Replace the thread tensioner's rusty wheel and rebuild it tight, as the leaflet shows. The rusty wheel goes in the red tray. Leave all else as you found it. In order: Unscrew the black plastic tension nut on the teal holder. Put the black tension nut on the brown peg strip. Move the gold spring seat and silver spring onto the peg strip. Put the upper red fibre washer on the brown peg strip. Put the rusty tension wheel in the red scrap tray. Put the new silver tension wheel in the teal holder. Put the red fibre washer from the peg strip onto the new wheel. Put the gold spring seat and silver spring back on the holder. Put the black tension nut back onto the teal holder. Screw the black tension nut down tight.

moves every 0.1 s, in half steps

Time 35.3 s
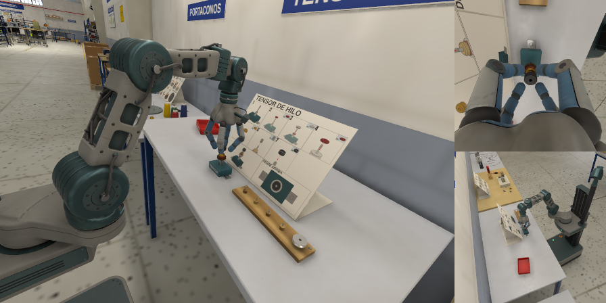C526 R506578418500600500404500530037t500472657i528500657m500528657r472500657e459512364

R500500500500610500500i501500501e498500501
R500500500500610500500
R500500500500610500500
R500500500500610500500
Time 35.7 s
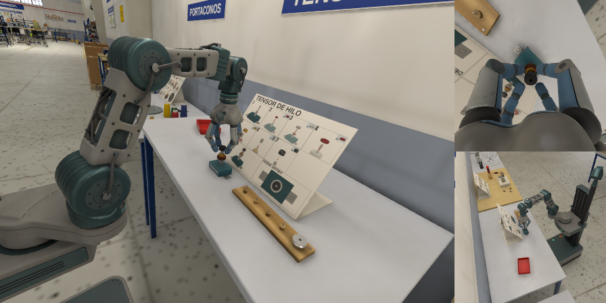C526 R506578418500600500456500590038t500472657i529500658m500529657r471500658e458512364

R498500501500610500500
R500500500501610502500
R500498500501610502500
R500500500500610500500
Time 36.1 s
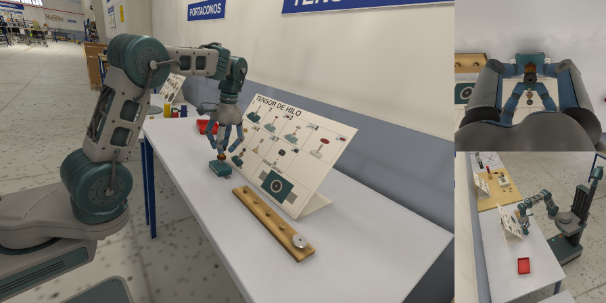C526 R506578418500600500535500594038t500472657i529500658m500529657r471500658e457511365

R500500500500610500500e499498503
R500500500500610500500
R501500497500610500500
R500500500500610500500
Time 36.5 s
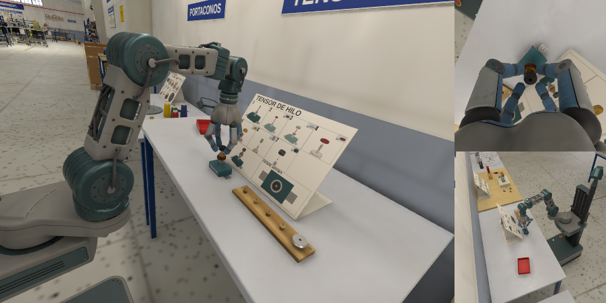C526 R506578418500600500592500539038t500472657i529500658m500529657r471500658e456510366

R498500501500610500500
R500500500500610500500
R500500500500610500500
R500498500500610500500e498498501
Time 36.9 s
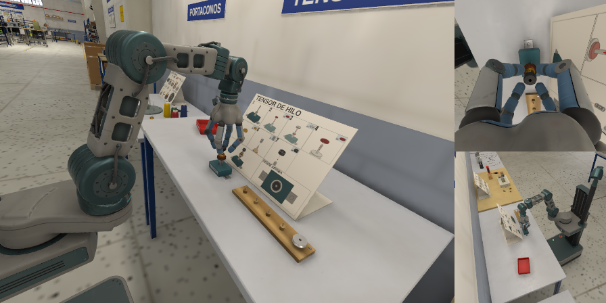C526 R506578418500600500591500460038t500472657i529500658m500529657r471500658e455509368

R500500500500610500500
R502500499502610499500
R498500501502610499500
R498500501500610500500
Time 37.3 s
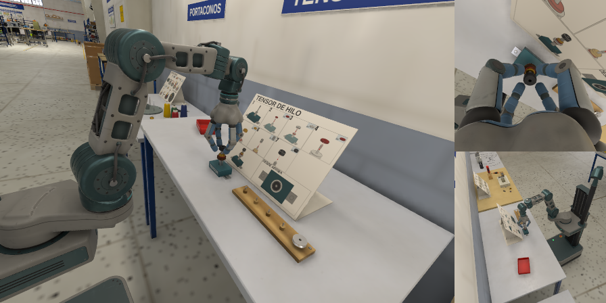C526 R506578418500600500533500406038t500472657i529500658m500529657r471500658e453509368

R500500500500610500500
R500500500500610500500
R500498500500610500500
R500498500500586500500
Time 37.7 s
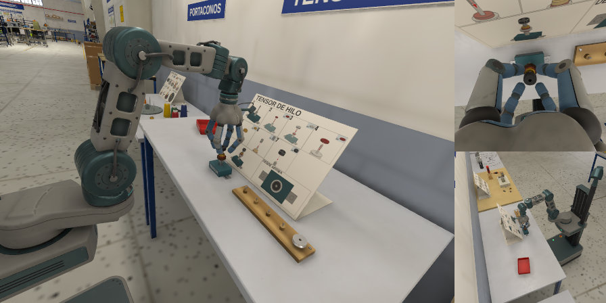C526 R506578418500600500454500411038t500472657i529500658m500529657r471500658e451508371

R500500500500542500500e501502502
hold
hold
hold
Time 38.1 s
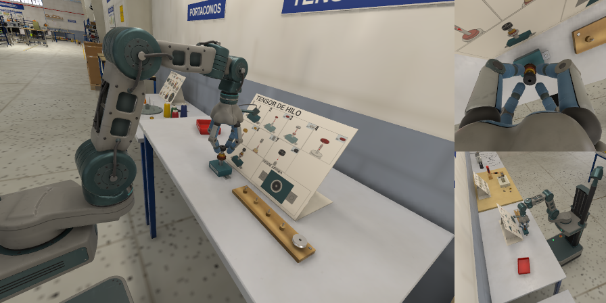C526 R506578418500600500439500421038t500472657i529500658m500529657r471500658e451508371

hold
hold
R500502500
hold
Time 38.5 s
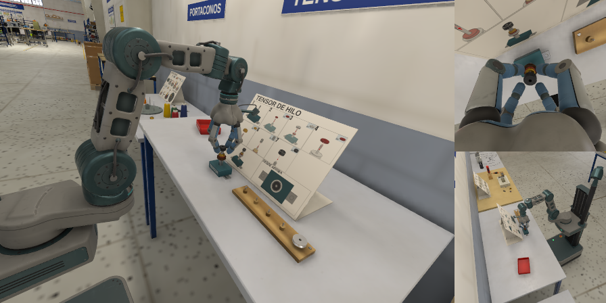C526 R506578418500600500439500421038t500472657i529500658m500529657r471500658e451508371

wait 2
Rt500504501i494500500m500496501r506500500
hold
Rt500505500i494500500m500495500r506500500
Rt500505500i495500500m500494500r505500500
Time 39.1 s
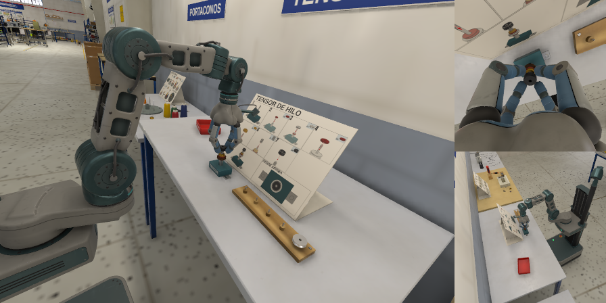C526 R506578418500600500439500421030t500476658i524500658m500525658r476500658e451508371

R500500500500496500500t500506497i491500496m500491496r508500496
R500500500500488500500t500511495i483500492m500483492r517500492
R500500500500468500500t500505498i492500496m500493496r508500496
R500498500500444500500m500493497r508500497
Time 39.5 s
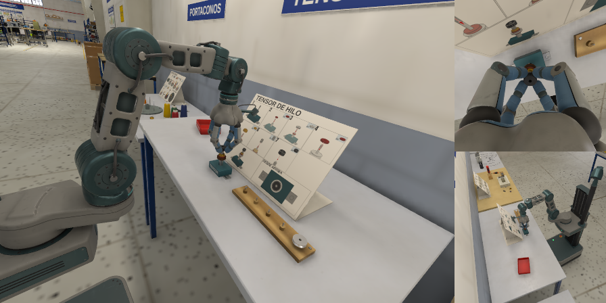C526 R506578418500600500448500414022t500480656i520500657m500520657r480500657e451508371

R500498500500418500500t500506498i490500495m500490496r511500495
R500498500500400500500t500507497i488500494m500489495r512500494
R500498500500392500500i487500494m500488495r513500494
R500498500500392500500i488500494
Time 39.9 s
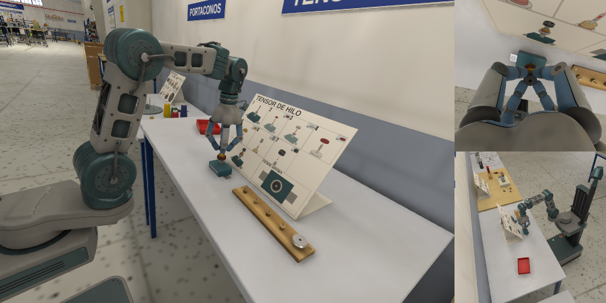C526 R506578418500600500514500401021t500480657i520500657m500520657r480500657e453509370

R500498500500392500500i489500495m500489495r512500495
R500498500500390500500t500506497m500490495e511504486
R500498500500390500500
R499498498500392500500i490500495r511500495
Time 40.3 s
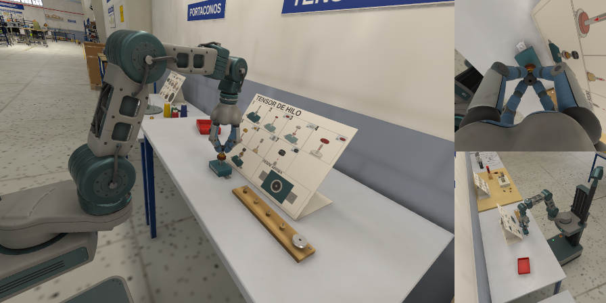C526 R506578418500600500581500442021t500480657i520500657m500520657r480500657e455509367

R500498500500392500500m500491496
R502498499500392500500i489500495m500490495
R502498499500392500500r512500494
R500498500500392500500m500489495
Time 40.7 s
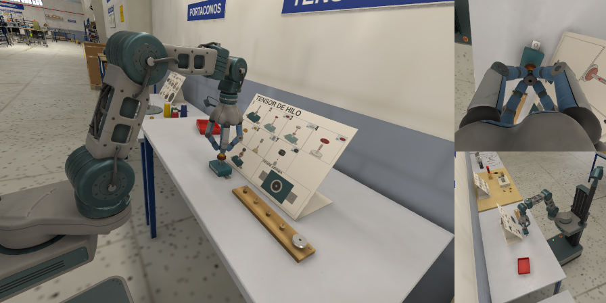C526 R506578418500600500599500517022t500480657i520500657m500520657r480500657e456510366

R500498500500390500500t500507497i488500495
R500498500500390500500i488500494
R500498500500392500500
R500498500500392500500e510508493
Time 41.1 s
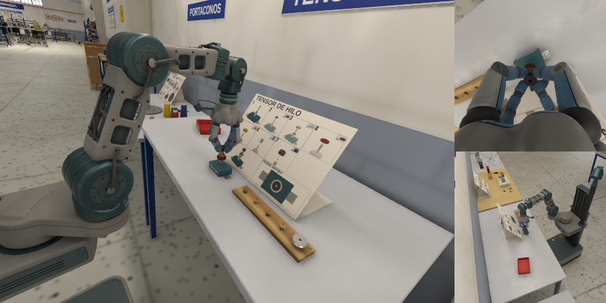C526 R506578418500600500556500583021t500480657i520500657m500520657r480500657e456510365

R500498500500392500500
R502498499500390500500
R500498500500390500500
R500498500500392500500
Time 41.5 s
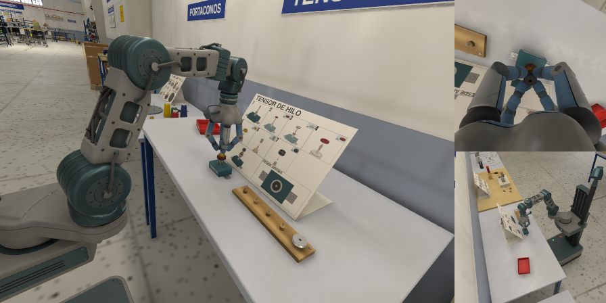C526 R506578418500600500479500598021t500480657i520500657m500520657r480500657e458512364

R500498500500392500500
R500498500500392500500
R500498500500392500500
R500498500500392500500
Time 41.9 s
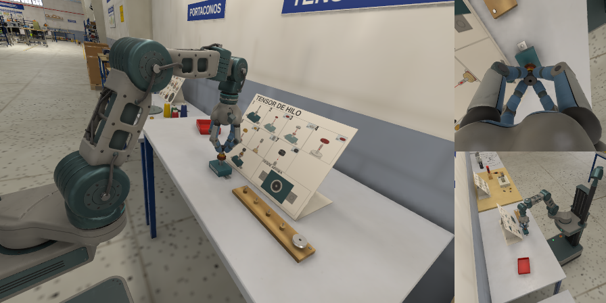C526 R506578418500600500421500561021t500480657i520500657m500520657r480500657e459513364

R500498500500390500500
R500498500500390500500
R500498500502392499500
R500498500502400499500
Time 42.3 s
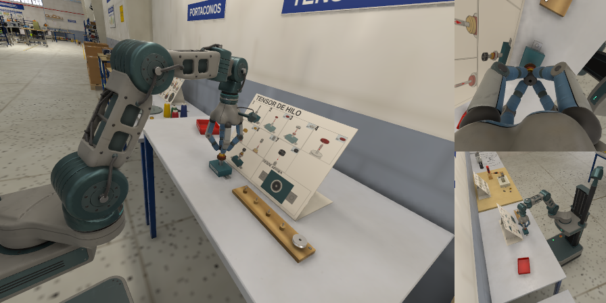C526 R506578418500600500403500476021t500480656i520500657m500520657r480500657e459513363

R500498500499436498500
R500498500499476498500
R500498500500496500500
hold
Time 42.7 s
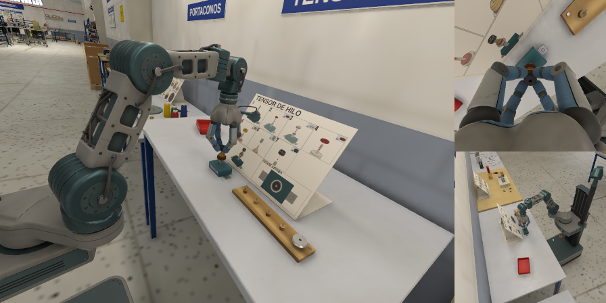C526 R506578418500600500414500449021t500480656i520500657m500520657r480500657e459514363

hold
Rt500505498i491500496m500492496r509500496
R500498500500504500500t500502500i497500499m500497499r503500499
R500498500500524500500t500499500i501500500m500501500r499500500
